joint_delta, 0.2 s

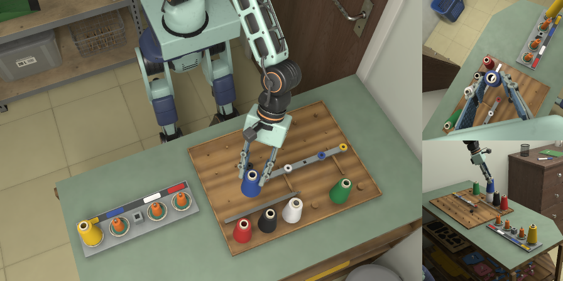R joints -7 27 -1 99 -29 41 -108, 608 -30 231, 29 -30 -91, -72 -70 0, 40. Torso joints 406. Base. Camera 993 -283 1221, -45 17 -87, 38 93 -2

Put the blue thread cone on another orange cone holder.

R540490485525498477487492 B500500500
